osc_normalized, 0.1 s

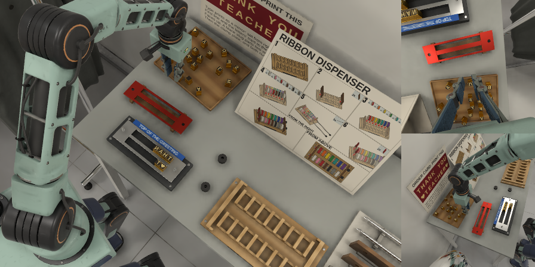R 508 246 85, -1 -1 -100, -34 94 0, 22. Camera 171 -299 1129, 25 30 -92, 81 -59 3

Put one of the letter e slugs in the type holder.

[0.069, 0.068, -0.020, -0.006, -0.003, 0.156, 0.68]
